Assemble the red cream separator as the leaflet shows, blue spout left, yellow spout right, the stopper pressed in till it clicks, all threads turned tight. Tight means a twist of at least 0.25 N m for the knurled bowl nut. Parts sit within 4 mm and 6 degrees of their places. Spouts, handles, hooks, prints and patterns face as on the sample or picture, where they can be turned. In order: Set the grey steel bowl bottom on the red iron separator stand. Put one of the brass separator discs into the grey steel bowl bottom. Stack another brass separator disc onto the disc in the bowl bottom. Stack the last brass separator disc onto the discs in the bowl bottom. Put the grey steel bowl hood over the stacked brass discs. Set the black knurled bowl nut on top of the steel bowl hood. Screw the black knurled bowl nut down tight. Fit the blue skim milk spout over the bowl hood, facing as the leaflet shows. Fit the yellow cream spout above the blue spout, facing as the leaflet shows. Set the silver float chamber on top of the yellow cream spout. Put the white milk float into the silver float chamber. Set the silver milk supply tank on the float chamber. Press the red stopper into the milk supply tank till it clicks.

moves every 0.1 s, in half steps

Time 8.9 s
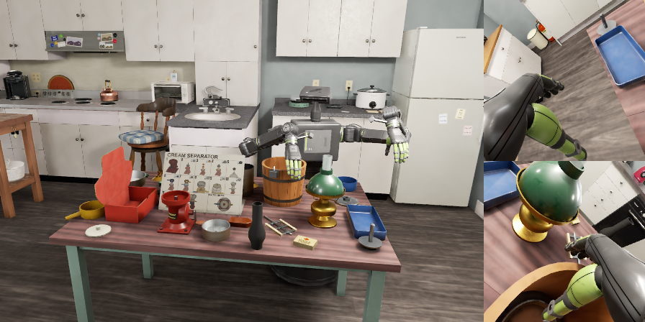C518 R564649661500600499506499400096t515488623i521606624m504606625r487607622l472604602e508636727 L681628664500600499495501600096t515512623i521394624m504394625r487393622l472396602e723623735

R499498502 L499498502
R499494502 L499494502
R499486502e500490500 L499486502e500490500
R499476502e500478500 L501476502e500478500
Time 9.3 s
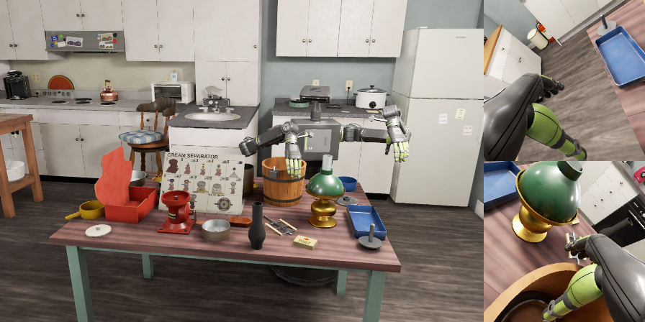C518 R564647661501600499506499400096t515488623i521606624m504606625r487607622l472604602e508635726 L681626664500600499495501600096t515512623i521394624m504394625r487393622l472396602e722622735

R499464502e500466500 L501466502e500468500
R499456502e502460499 L499456502e498460499
R501446502e503456497 L499446502e497454497
R501450502e502456499 L499450502e499456498
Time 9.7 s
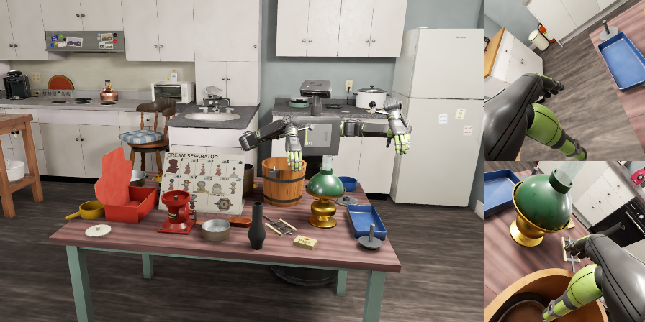C518 R564637661501600499506499400096t515488623i521606624m504606625r487607622l472604602e508626726 L681617664500600500495500600096t515512623i521394624m504394625r487393622l472396602e722613735

R499452502e500456500 L499452502e500456500
R499456502e500456500 L499456502e500456500
R499454502e500456500 L499454504e500456500
R499454502e500456500 L501454504e500456500
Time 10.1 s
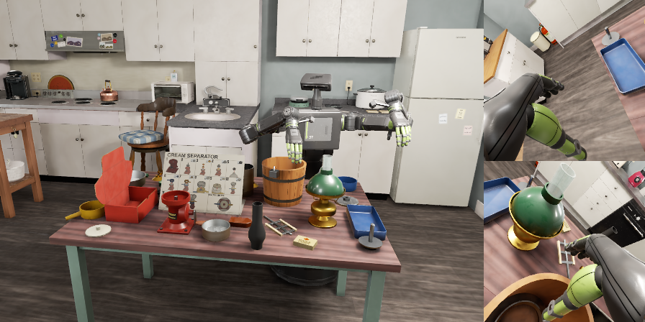C518 R564629661500600499506499400096t515488623i521606624m504606625r487607622l472604602e508617726 L681608664500600500495500600096t515512623i521394624m504394625r487393622l472396602e722603735

R499454502e500456500 L501452502e498458499
R501462502e500466500 L499462502e498466499
R501466502e502472499 L499468502e499470498
R499464502e500466500 L499464502e500466500
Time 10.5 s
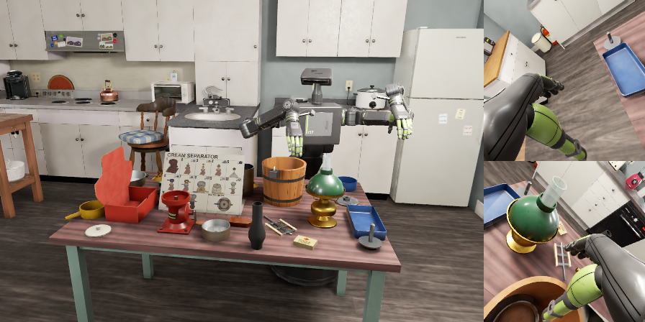C518 R564619661501600499506499400096t515488623i521606624m504606625r487607622l472604602e509608726 L681599664500600500495500600096t515512623i521394624m504394625r487393622l472396602e722595735

R499464502e500466500 L499464502e500466500
R499466504e500468500 L501466504e500468500
R501466504e500468500 L501466504e500468500
R499466502e500468500 L499466502e499468498
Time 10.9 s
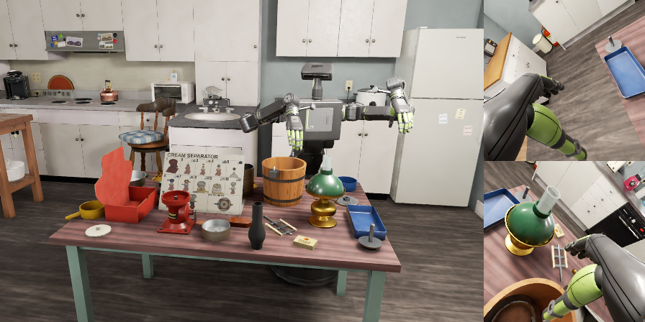C518 R564612661500600499506499400096t515488623i521606624m504606625r487607622l472604602e508601726 L681592664500600499495501600096t515512623i521394624m504394625r487393622l472396602e722588735

R499460502e502464499 L499460502e499462498
R501454502e502458499 L499454502e498456499
R501460502e501462498 L499458502e500460500
R499464502e500466500 L501464504e499466498
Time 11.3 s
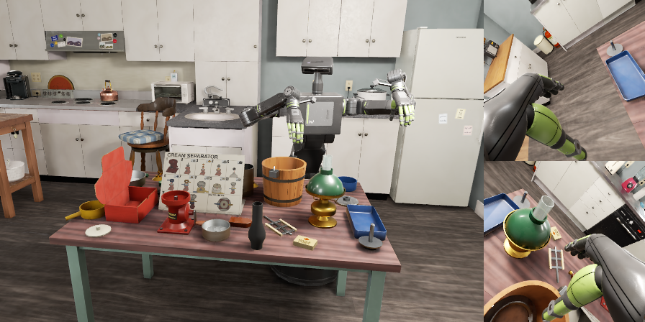C518 R564604661500600499506499400096t515488623i521606624m504606625r487607622l472604602e508592726 L681584663500600499495501600096t515512623i521394624m504394625r487393622l472396602e722579735

R499468502e499466502 L499468502e502468501
R499478502e498474501 L499478502e502476501
R499490502
hold
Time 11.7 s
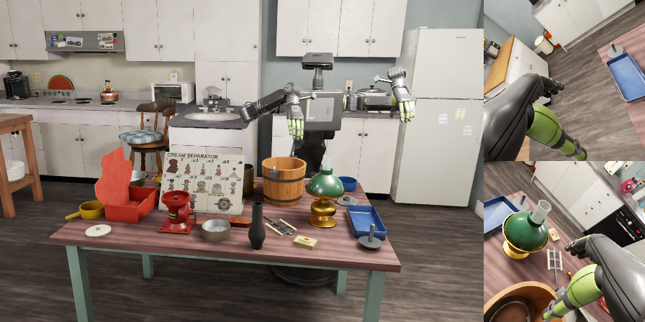C518 R564600661500600499506499400096t515488623i521606624m504606625r487607622l472604602e508587727 L681580663500600500495500600096t515512623i521394624m504394625r487393622l472396602e723574736

hold
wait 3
Lr500501500
Li501500500m501500500r500518501l500505503
Li502500500r500547490l503533506
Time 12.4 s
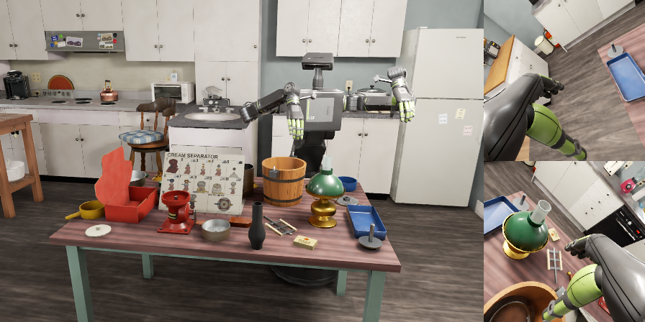C518 R564600661500600499506499400096t515488623i521606624m504606625r487607622l472604602e508587727 L681580664500600500495500600096t515512623i521394624m504394625r488394622l472396602e723574735

Li502500500m502500500r502562461l507560489
Lr503543450l507557460
Lr502517458l502529455
Ll501505470
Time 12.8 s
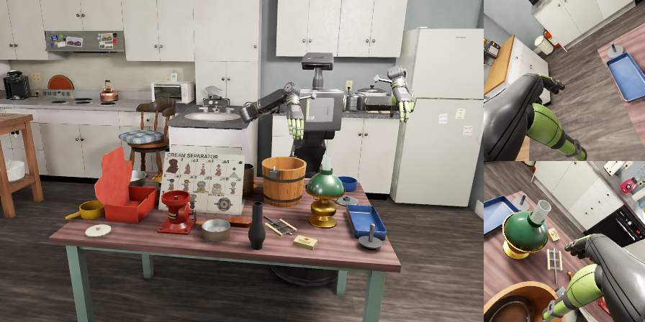C518 R564600661500600499506499400096t515488623i521606624m504606625r487607622l472604602e508587727 L681580664500600499495501600096t515512623i523394624m506394625r490459573l478463571e723574735

hold
Lr500500498l500500496
R501498502 Lr500500499l501500498
R505502504501498496500
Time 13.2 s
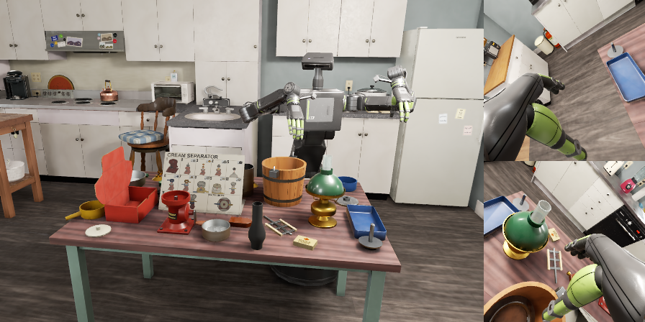C518 R565600661501600499506499400096t515488623i521606624m504606625r487607622l472604602e508587727 L681580664500600499495501600096t515512623i523394624m506394625r490460566l479461560e723574735

R513506506502498492500
R520508510504496487500e497500503
R528512512505496481500e492500508
R534514514508496477500e489500509
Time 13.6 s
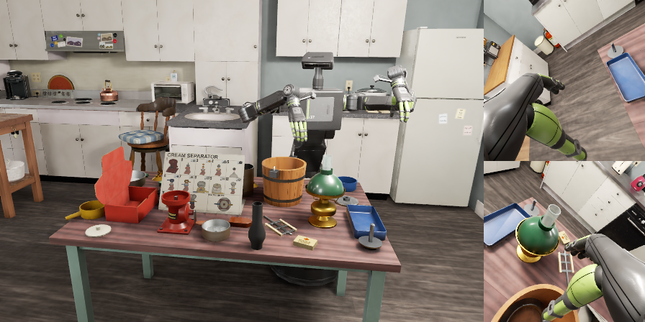C518 R569602662510599502508501400096t515488623i521606624m504606625r487607622l472604602e507587728 L681579664500600499495501600096t515512623i523394624m506394625r490460566l479461560e723574736

R541518518512494472500e489502509
R544514521514496466500e492504508
R549512526515498461500e489506511
R554508530519500455500e485506515
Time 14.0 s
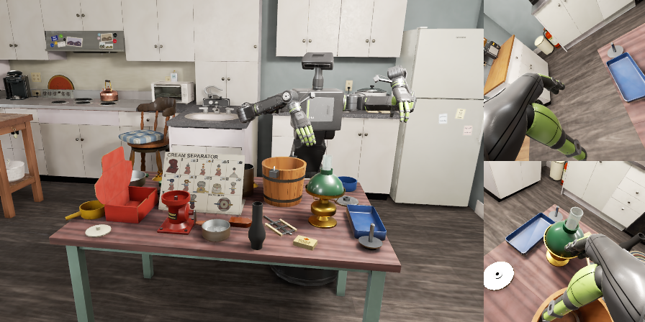C518 R581606667537592515513510401096t515488623i521606624m504606625r487607622l472604602e505588730 L681580664500600500495500600096t515512623i523394624m506394625r490460566l479461560e723574736

R556502530523502448500e485504515
R558492531528506444500e485500515
R556482530534512439500e485506517
R553466525537518434500e485502517
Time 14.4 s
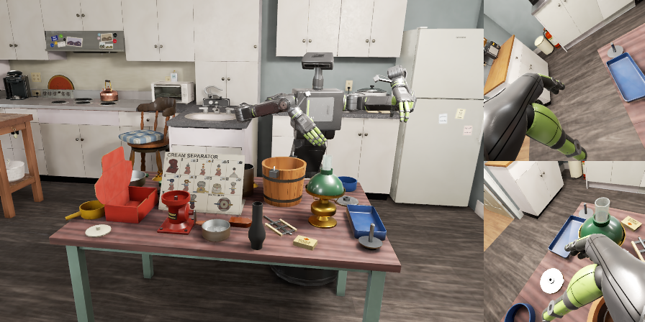C518 R595603674573562529515526405096t515488623i521606624m504606625r487607622l472604602e501589733 L681579664500600499495501600096t515512623i523394624m506394625r490460566l479461560e723574736

R545454517543524429500e482500520
R535438508548528426500e487500515
R524428496552532425500e487500515
R513420485558536421500e490496512
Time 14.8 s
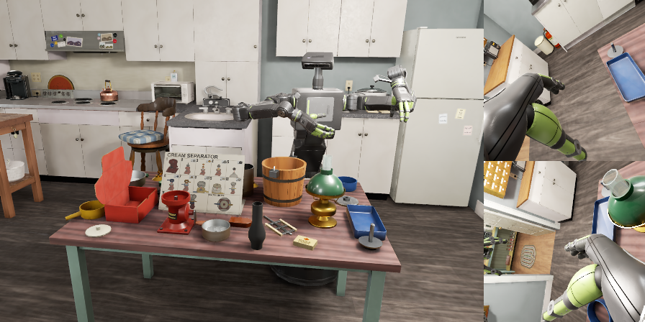C518 R603587674598501521518552416096t515488623i521606624m504606625r487607622l472604602e498588737 L681580664500600499495501600096t515512623i523394624m506394625r490460566l479461560e723574736

R499414473563538418500e488492513
R485414465569536418500e494490507
R468420458572536414500e494488507
R455432452574536413500
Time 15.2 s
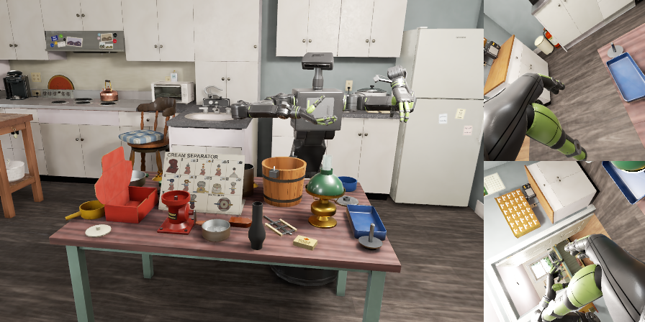C518 R598567664578441479539572443096t515488623i521606624m504606625r487607622l472604602e496586739 L681580664500600500495500600096t515512623i523394624m506394625r490460566l479461560e723574735

R443450451577534412500
R431468451580534406500e494490507
R422492453583536403500e497482503
R416512458582536402500e497486503
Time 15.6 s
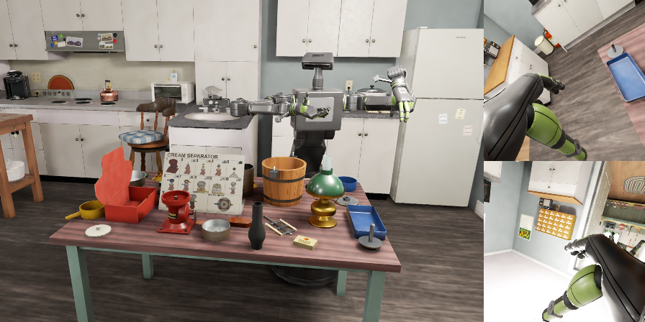C518 R580562651518436425577556470096t515488623i521606624m504606625r487607622l472604602e494583741 L681580664500600499495501600096t515512623i523394624m506394625r490460566l479461560e723574735

R416534466580536402500e498488501
R423548478575536403500e498490501
R430560491570536406500e499490502 Le500502500
R441564502567538409500e500490500 Le497502497
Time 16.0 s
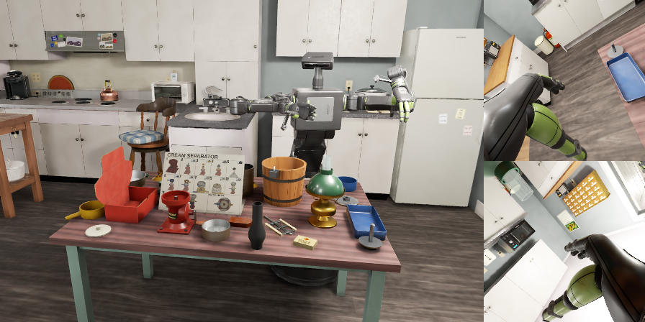C518 R561576645467493406594509466096t515488623i521606624m504606625r487607622l472604602e494580742 L681580664500600499495501600096t515512623i523394624m506394625r490460566l479461560e723574736

R451564513564540412500e502490499
R464562523559540417500e502488499
R475556530553540422500e500490500
R485552537552540427500e503494497
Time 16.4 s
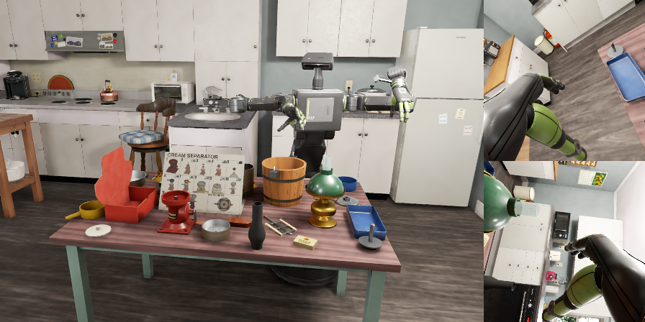C518 R554592651457556429573476437096t515488623i521606624m504606625r487607622l472604602e493578743 L681579664500600500495500600096t515512623i523394624m506394625r490460566l479461560e723574735

R492542542548540434500e503490497
R498538543543538442500e503494497
R502530544540538447500e503494497 L501498502
R504524545538536455500e503494497
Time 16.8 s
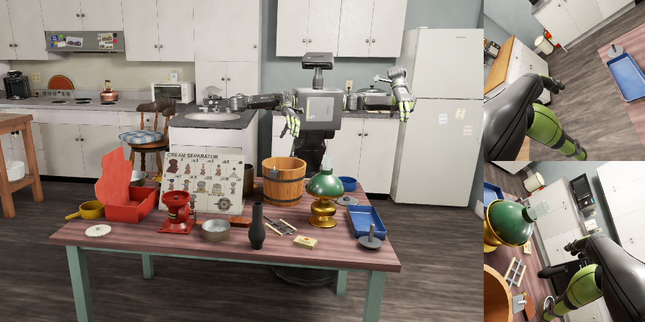C518 R554602662474589464540476412096t515488623i521606624m504606625r487607622l472604602e493577743 L681580664500600499495501600096t515512623i523394624m506394625r490460566l479461560e723574735

R506518543534532462500e505492495
R509514542530530467500e503494497
R508510538526526474500e503494497
R507508533524522480500
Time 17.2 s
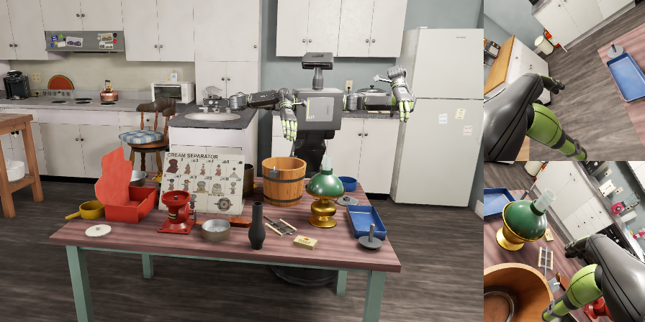C518 R556606671491599488516490402096t515488623i521606624m504606625r487607622l472604602e493576743 L681580664500600499495501600096t515512623i523394624m506394625r490460566l479461560e723574735

R504506528519518483500
R506502524515514485500
R503500518511510491500
R503498511507506496500
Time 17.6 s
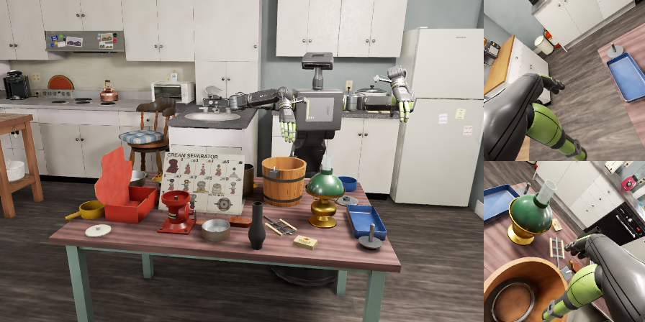C518 R557607676500600500506500400096t515488623i521606624m504606625r487607622l472604602e493575743 L681580664500600499495501600096t515512623i523394624m506394625r490460566l479461560e723574735

hold
hold
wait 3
R501496504
hold
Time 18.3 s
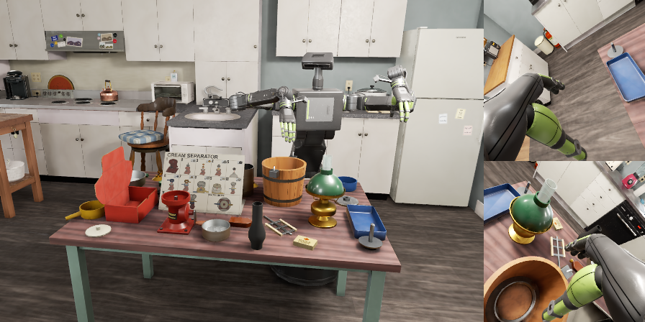C518 R557607676500600500506500400096t515488623i521606624m504606625r487607622l472604602e494575743 L681580664500600500495501600096t515512623i523394624m506394625r490460566l479461560e723574735

hold
R499498504
hold
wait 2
Ri501500500r500487501l500497502
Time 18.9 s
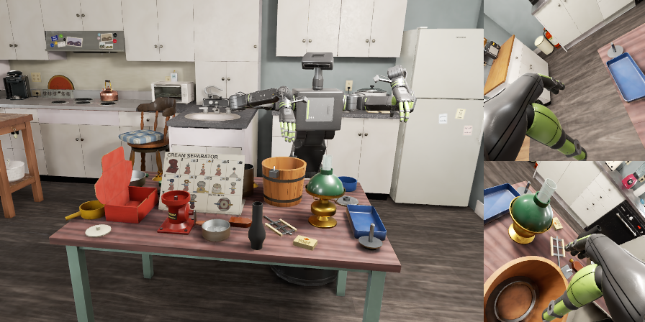C518 R557606676500600500506500400096t515488623i521606624m504606625r487607622l472604602e493575743 L681580664500600500495501600096t515512623i523394624m506394625r490460566l479461560e723574735

Ri502500500m501500500r500460494l502476507
Ri502500500m502500500r502439468l506444494
Rr503450451l507440465
Rr502477453l504463454
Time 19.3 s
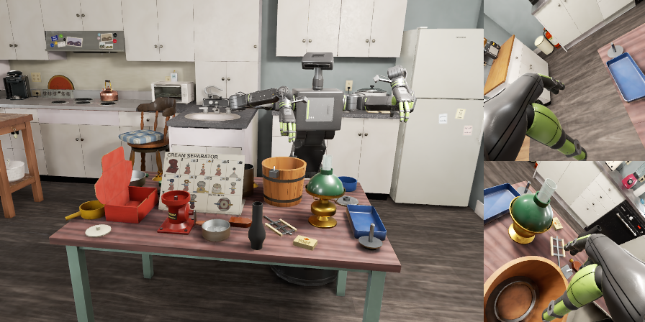C518 R557607676500600500506500400096t515488623i523605624m505606625r488551603l476560605e493575743 L681580664500600500495500600096t515512623i523394624m506394625r490460566l479461560e723574735

Rr501496475l501492467
Rl500501486
Rr500500498
B501497494
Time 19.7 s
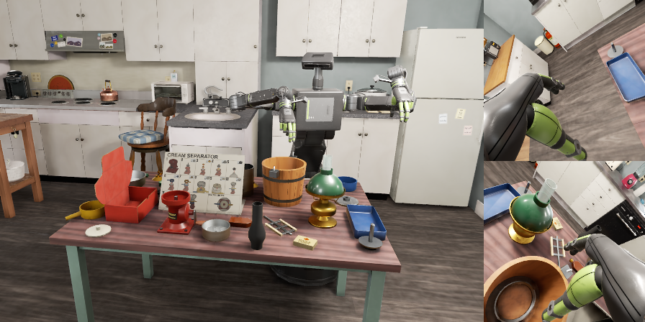C518 R557607676500600500506500400096t515488623i523606624m506606625r490540567l478539561e493575743 L681580664500600500495501600096t515512623i523394624m506394625r490460566l479461560e723574735

Rl501500498 B503490480
B506481462
B508474447
B509469438
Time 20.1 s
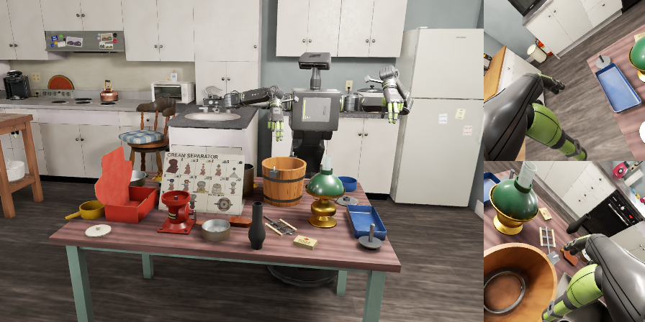C518 R539606680499600500496500400096t515488623i523606624m506606625r490540566l479539559e481575753 L661580655499600499505501600096t515512623i523394624m506394625r490460566l479461560e708574722

B509467435
B509468438
B507472446
B505479460
